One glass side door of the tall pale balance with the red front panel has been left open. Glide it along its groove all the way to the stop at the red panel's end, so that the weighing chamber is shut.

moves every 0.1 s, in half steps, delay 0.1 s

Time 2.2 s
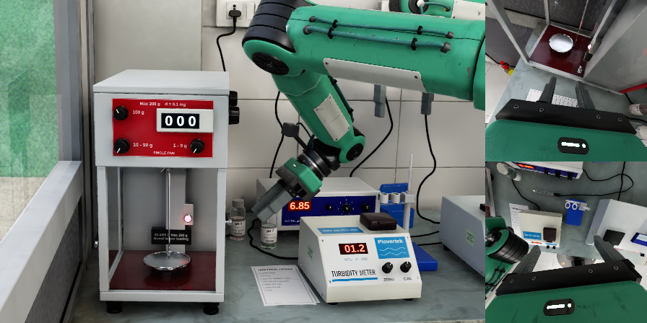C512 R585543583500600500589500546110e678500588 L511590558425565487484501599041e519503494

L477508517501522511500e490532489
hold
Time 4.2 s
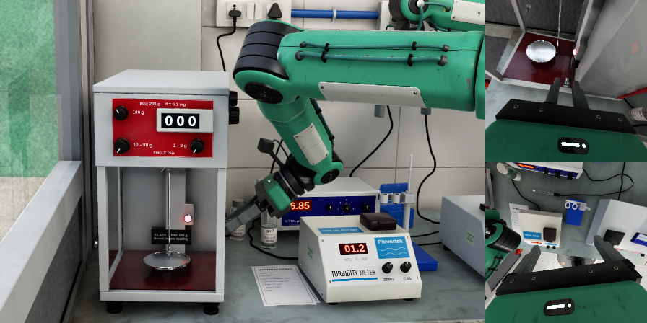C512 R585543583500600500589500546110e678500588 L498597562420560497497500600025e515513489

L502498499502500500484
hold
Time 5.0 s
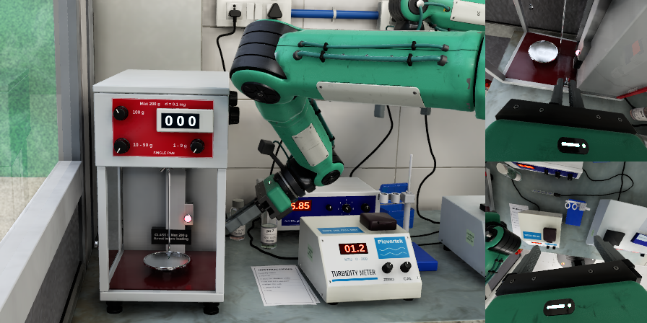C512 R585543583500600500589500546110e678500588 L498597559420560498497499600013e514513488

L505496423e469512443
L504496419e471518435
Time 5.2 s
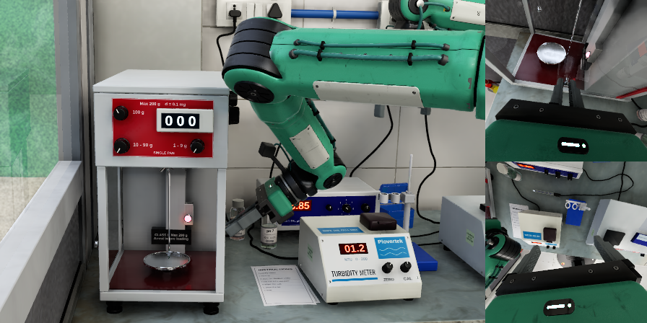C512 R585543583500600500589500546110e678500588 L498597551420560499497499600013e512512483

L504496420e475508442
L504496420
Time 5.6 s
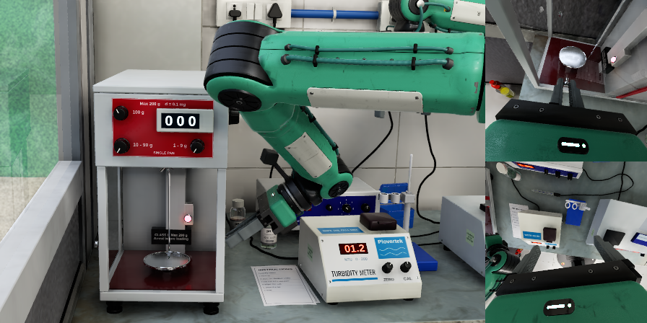C512 R585543583500600500589500546110e678500588 L498597535420560499498499600013e506513469

L504496452
L504496462
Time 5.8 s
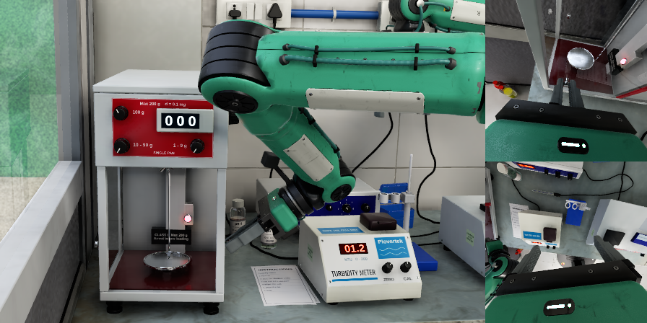C512 R585543583500600500589500546110e678500588 L498597529420560499498499600013e504513463

L503496472
L503496478
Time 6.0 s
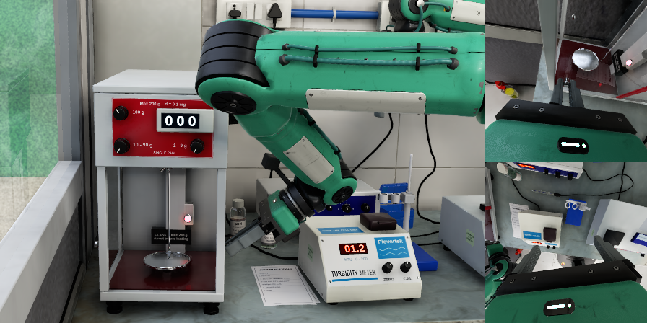C512 R585543583500600500589500546110e678500588 L499597526420560499498499600013e503513460

L504496483498498501500
L504496483
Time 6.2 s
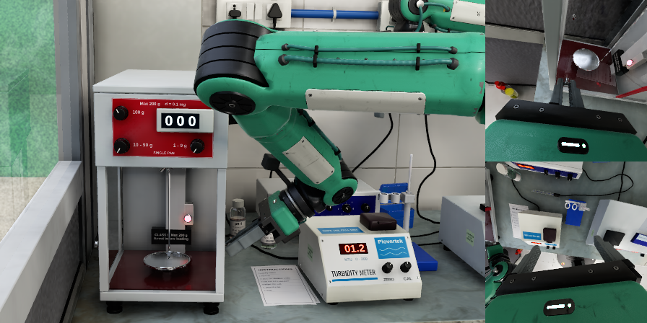C512 R585544583500600500589500546110e678500588 L499597526420560500498498600013e503513459

L504496483
hold
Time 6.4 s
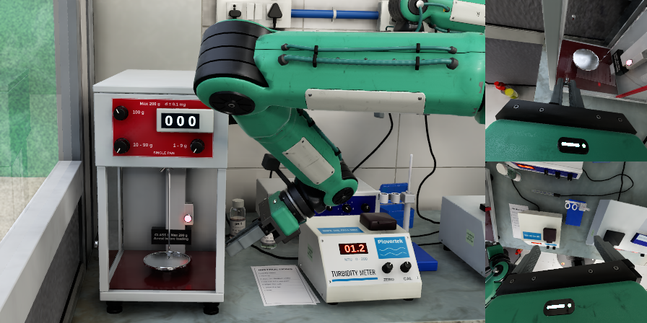C512 R585543583500600500589500546110e678500588 L499597526420560500499498600013e503513459

L503496480
L504496484
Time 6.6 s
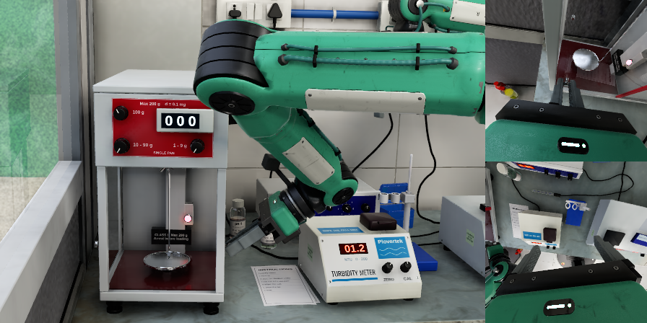C512 R585543583500600500589500546110e678500588 L499597526420560500499498600013e503513458

L504496493
R505496497 L504496499496496501510
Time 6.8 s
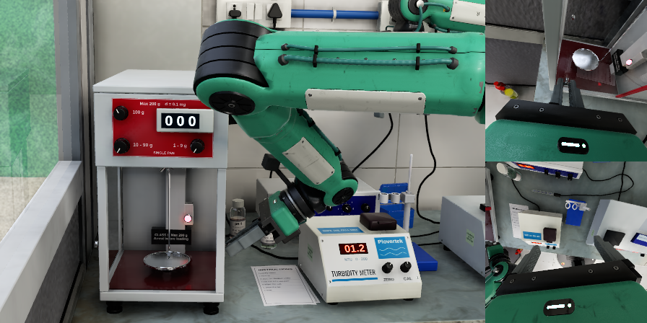C512 R585543583500600500589500546110e678500588 L499597526420560500499498600013e503513458

L502496499498496501507
L502496499
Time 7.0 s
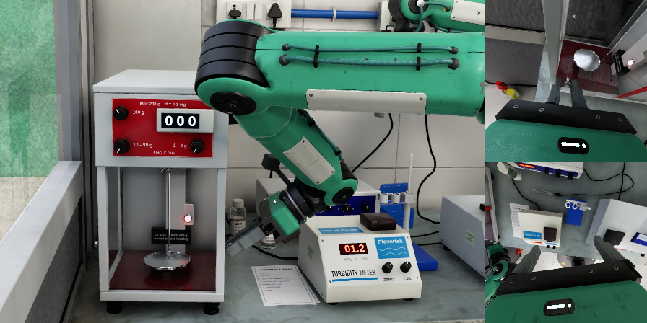C512 R585543582500600500589500546110e678500588 L499597526420560499498499600020e503513459

R504500501
R504500501 L510490501
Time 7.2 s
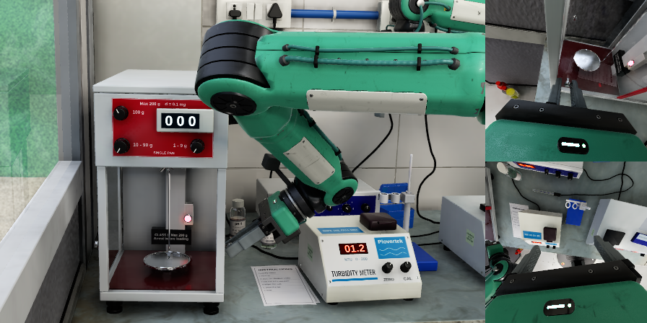C512 R585543583500600500589500546110e678500588 L498597526420560498497499600019e503513459

L522476502
L536460503500500500525
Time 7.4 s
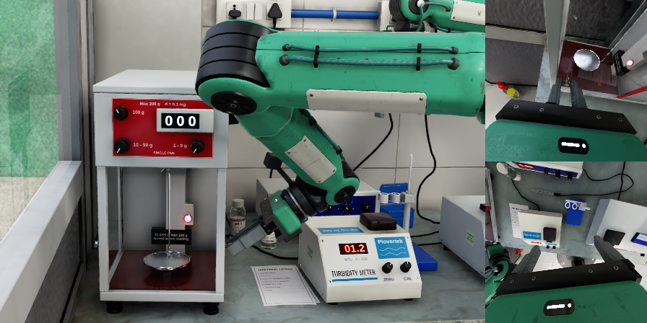C512 R585543583500600500589500546110e678500588 L500596526420560498497500600020e503513460

L549446502e506476518
L554440499500500500540
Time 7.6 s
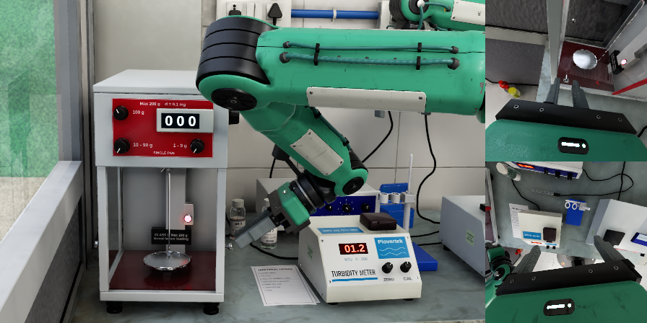C512 R585543583500600500589500546110e678500588 L504591526420560498497499600036e503512460

L556440500500500500525
L548452500
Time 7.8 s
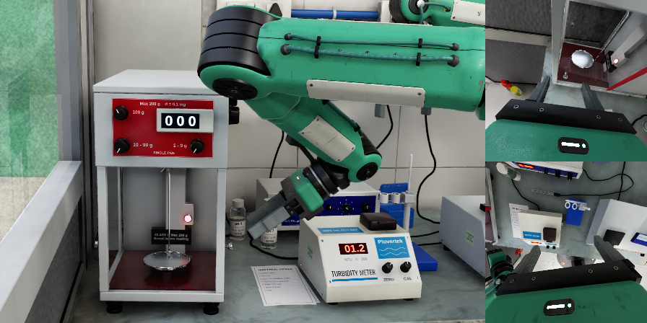C512 R585543583500600500589500546110e678500588 L510585526420560498497500600070e504509462

L535462501
L521476499
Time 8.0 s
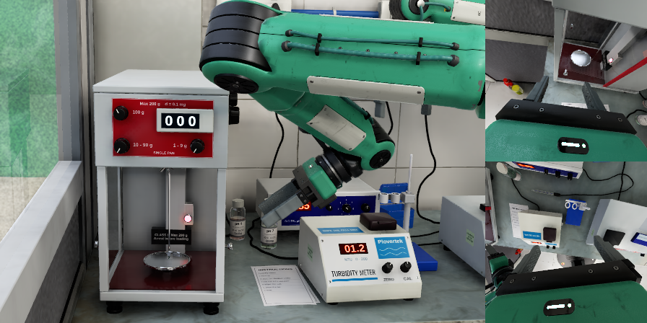C512 R585543583500600500589500546110e678500588 L514580526420560498498499600070e504507463

hold
hold
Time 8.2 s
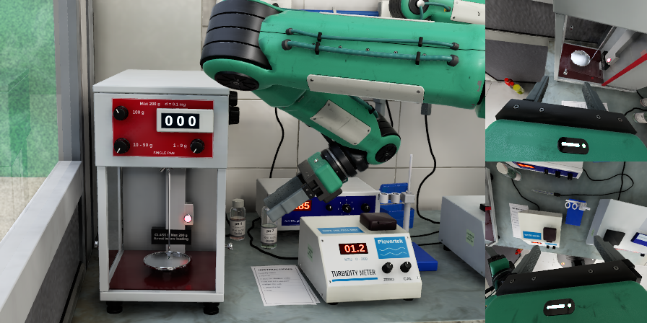C512 R585543583500600500589500546110e678500588 L516578526420560498497500600070e505506464

hold
L502498500
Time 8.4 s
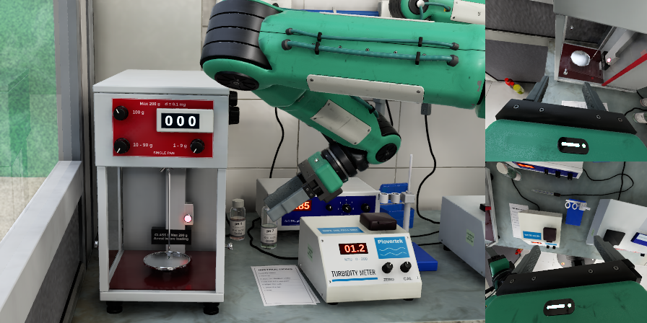C512 R585543583500600500589500546110e678500588 L516578526420560498497500600070e505506464

hold
L504498501
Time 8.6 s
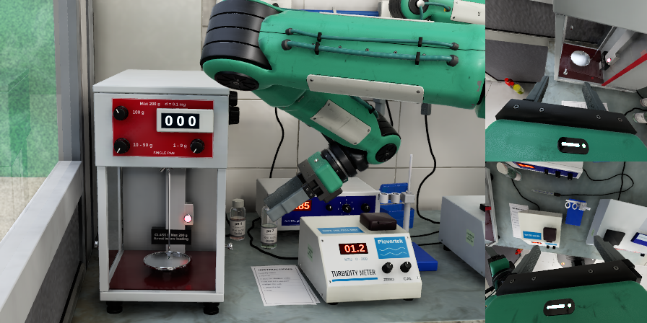C512 R585543583500600500589500546110e678500588 L516578526420560498497500600070e505506464

L506498501
L504498501
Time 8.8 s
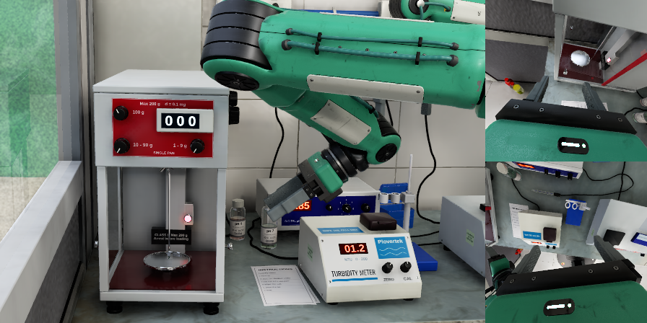C512 R585543583500600500589500546110e678500588 L516578527420560498497500600070e505506464

hold
hold
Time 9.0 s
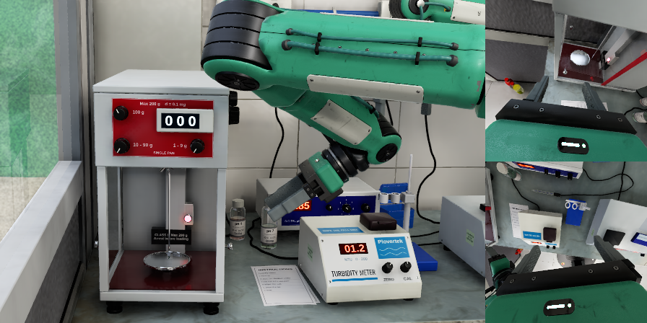C512 R585543583500600500589500546110e678500588 L516578527420560498497500600070e505506465

hold
hold
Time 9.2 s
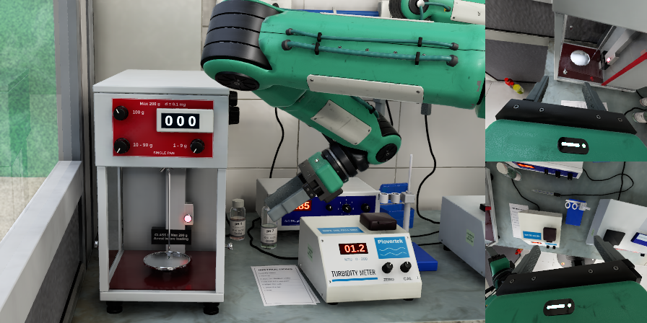C512 R585543583500600500589500546110e678500588 L516578527420560498497500600070e505506465

hold
hold
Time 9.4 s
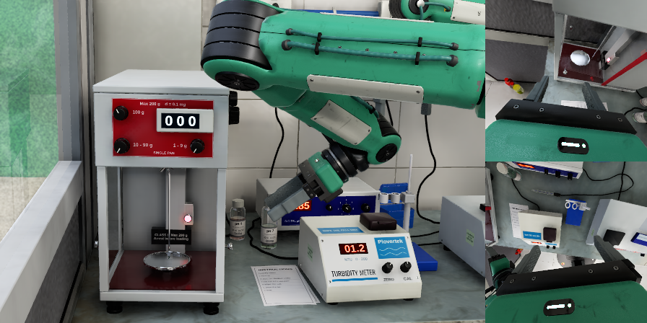C512 R585543583500600500589500546110e678500588 L516578527420560498497500600070e505506465

hold
hold
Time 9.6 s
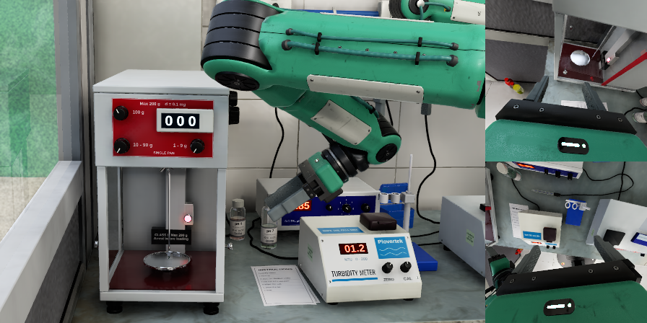C512 R585543583500600500589500546110e678500588 L516578527420560498497500600070e505506465

hold
hold
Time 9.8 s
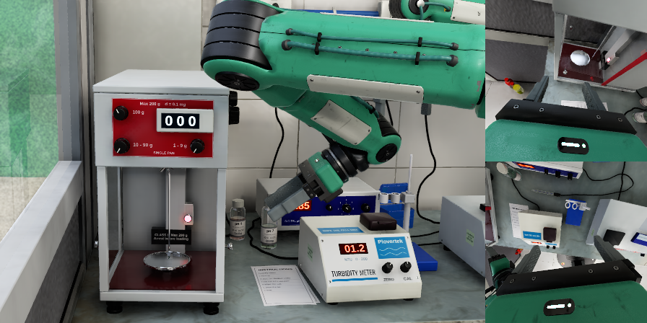C512 R585543583500600500589500546110e678500588 L516578527420560498497500600070e505506465

hold
hold
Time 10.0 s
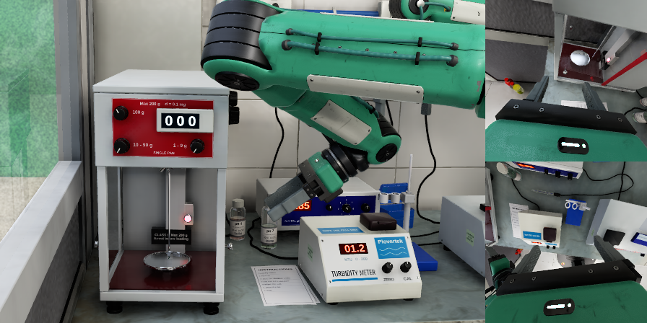C512 R585543583500600500589500546110e678500588 L516578527420560498497500600070e505506465

hold
hold
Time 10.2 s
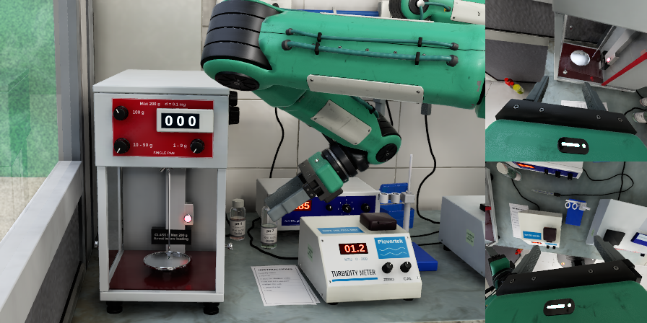C512 R585543583500600500589500546110e678500588 L516578527420560498497500600070e505506465

done
